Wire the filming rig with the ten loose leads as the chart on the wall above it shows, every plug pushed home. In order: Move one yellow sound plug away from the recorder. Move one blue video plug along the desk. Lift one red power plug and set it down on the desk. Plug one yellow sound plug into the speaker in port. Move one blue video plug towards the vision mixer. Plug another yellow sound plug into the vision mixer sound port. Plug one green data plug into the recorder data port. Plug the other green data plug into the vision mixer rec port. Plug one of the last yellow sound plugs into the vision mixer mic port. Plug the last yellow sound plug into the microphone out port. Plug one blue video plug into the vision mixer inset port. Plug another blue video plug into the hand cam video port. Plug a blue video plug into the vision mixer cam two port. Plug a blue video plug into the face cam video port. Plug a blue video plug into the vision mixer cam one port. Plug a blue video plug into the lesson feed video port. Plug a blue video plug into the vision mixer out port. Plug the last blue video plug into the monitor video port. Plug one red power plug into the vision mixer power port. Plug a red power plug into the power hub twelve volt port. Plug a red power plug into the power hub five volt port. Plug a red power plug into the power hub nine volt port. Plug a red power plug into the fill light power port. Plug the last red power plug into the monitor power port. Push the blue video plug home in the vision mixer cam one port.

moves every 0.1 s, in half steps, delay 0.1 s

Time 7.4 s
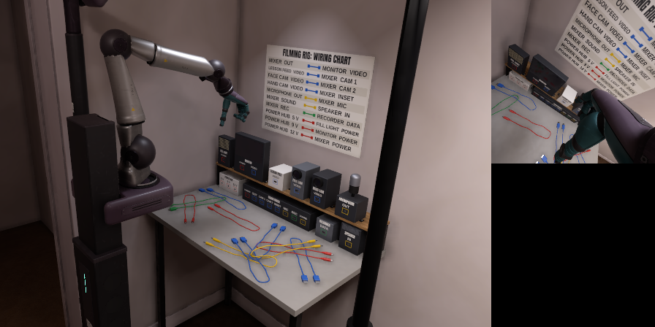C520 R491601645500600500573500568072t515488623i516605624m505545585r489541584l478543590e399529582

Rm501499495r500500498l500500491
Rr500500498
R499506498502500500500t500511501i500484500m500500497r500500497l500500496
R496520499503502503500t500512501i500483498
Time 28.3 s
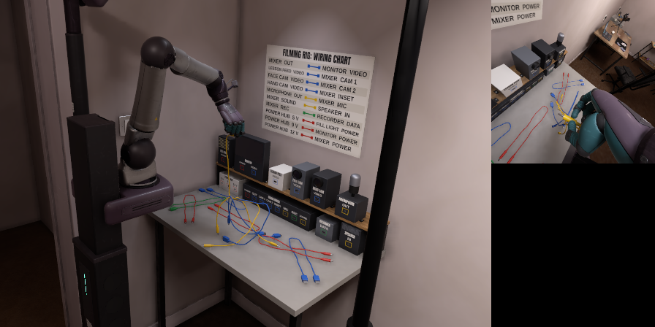C520 R491615637494597522577518440000t518535608i519555608m507544564r491541557l480538554e434532564

R482556516494480492500
R484556507496480491500
R485558494496482491500
R487560485496482491500
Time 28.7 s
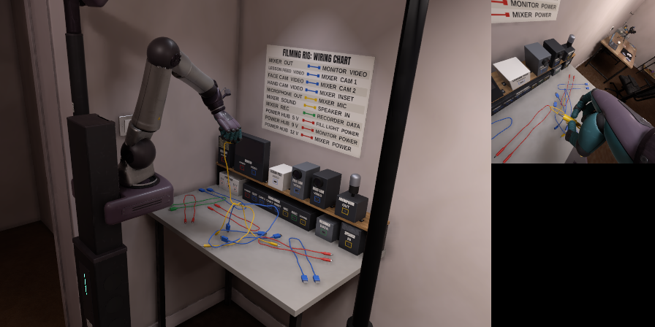C520 R488624640496598518584513448000t518535608i519555608m506544564r491541557l480538554e438532568

R487562478496482493500
R487564474496484493500
R488564473496484491500
R488564471496484491500
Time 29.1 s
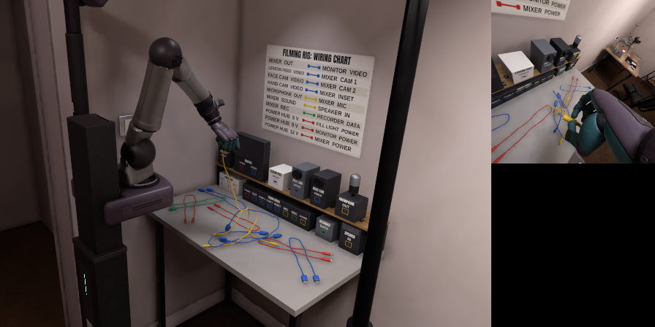C520 R487634638499599516589508456000t518535608i519555608m507544564r491541557l480538554e439532569

R490560473498484491500
R489556475497486493500
R491548477497488493500
R492540482499490496500
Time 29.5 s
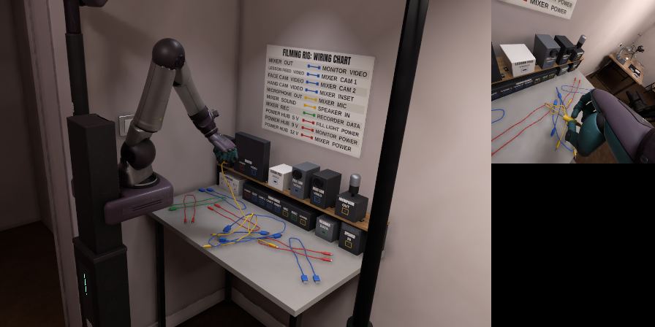C520 R485643634502599514593503464000t518535608i519555608m507544564r491541557l480538554e441533570

R493528484499492496500
R496520489
hold
hold
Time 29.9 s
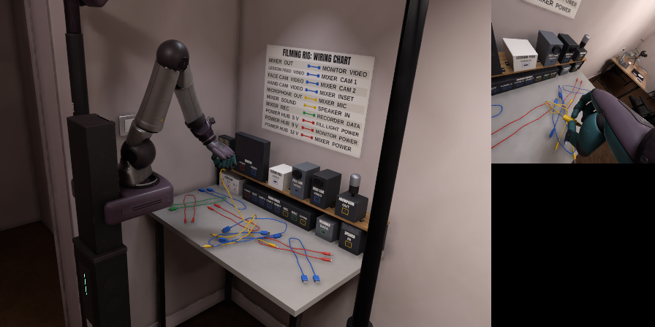C520 R484649631504599513595501468000t518535608i519555608m507544564r491541557l480538554e444534571

hold
hold
hold
hold
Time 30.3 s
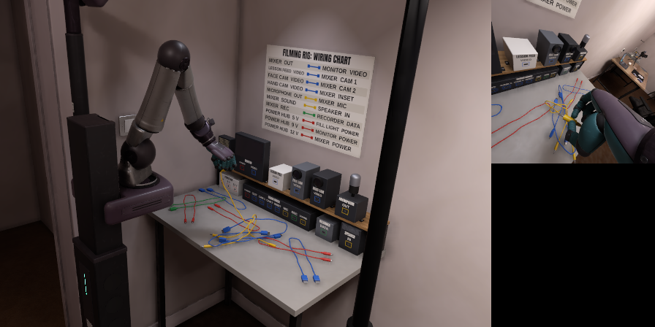C520 R484649631504599513595501469000t518535608i519555608m506544564r491541557l480538554e445534571

hold
R500500498
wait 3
R505502489500504498500
R513506480502510499500
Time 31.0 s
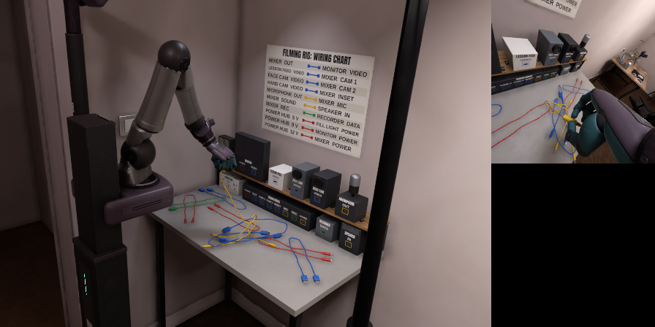C520 R485650631504599513595501469000t518535608i519555608m507544564r491541557l480538554e445534571

R525516463503520497500
R539524446505530497500
R554534426507540496500
R566540411510550494500
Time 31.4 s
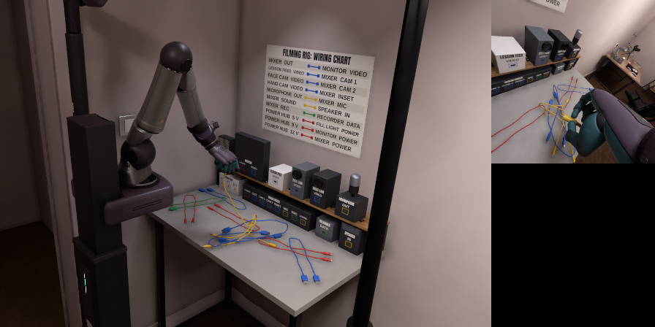C520 R489652626507599515591500458000t518535608i519555608m507544564r491541557l480538554e446535571

R572548402510554494500
R575554398510558492500e568540475
R573560400508556492500e578550473
R570568401509556490500e584560475
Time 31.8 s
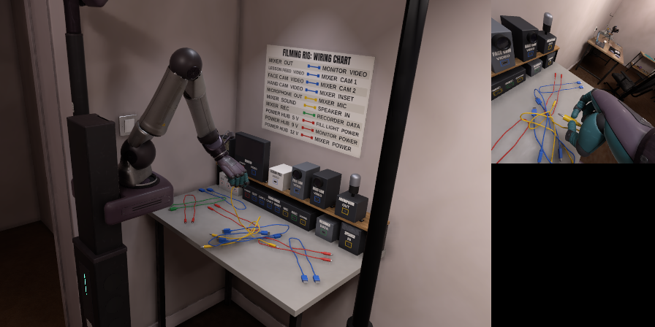C520 R501660611514598517576501434000t518535608i519555608m507544564r491541557l480538554e454539568

R565578406507552489500e588568475
R562584410507550487500
R558590411507548487500
R557592413505548487500
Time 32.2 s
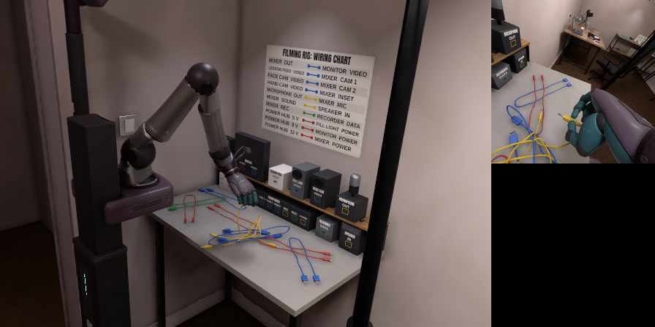C520 R512672597524596516554500416000t518535608i519555608m507544564r491541557l480538554e467549564

R555596416505546489500
R549596423503544488500e573596478
R541598431503538488500
R533598440502534490500
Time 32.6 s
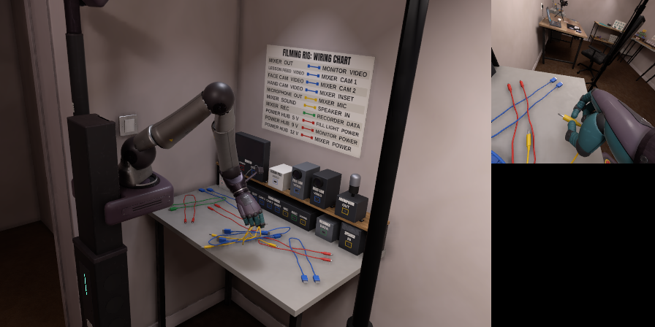C520 R521686584533594512532500405000t518535608i519555608m507544564r491541557l480538554e479562560

R524600450502528492500
R516598459502522492500
R510594467499518494500e542592496
R505586477499514496500
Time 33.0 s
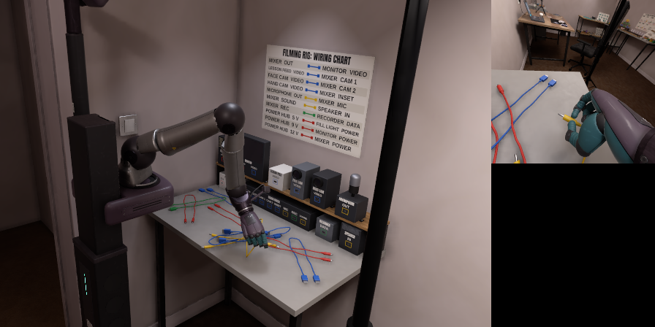C520 R525702576538592507518500402000t518535608i519555608m507544564r491541557l480538554e488577558

R502570484
R500556490500506498500
R499538494
R499524498
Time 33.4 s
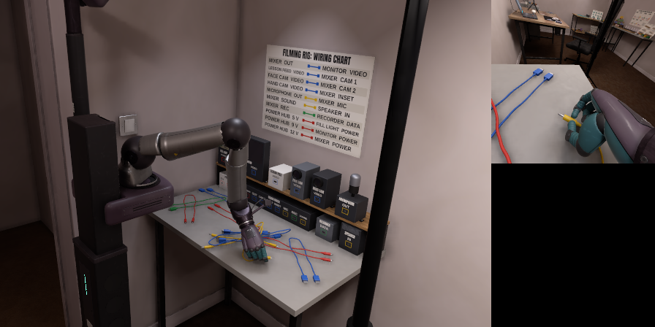C520 R526713573540591505513500401000t518535608i519555608m506544564r491541557l480538554e493589558

hold
hold
hold
hold
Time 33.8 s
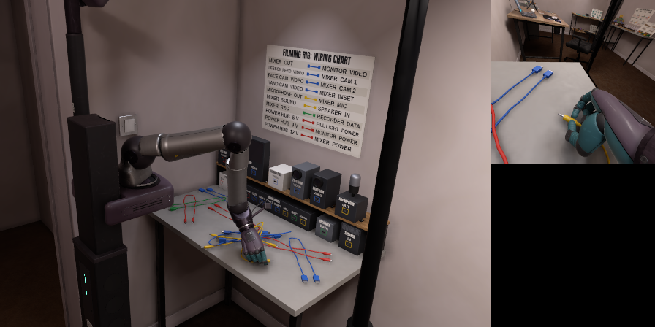C520 R526715573540591505512500401000t518535608i519555608m507544564r491541557l480538554e494592559

hold
hold
hold
R496498501
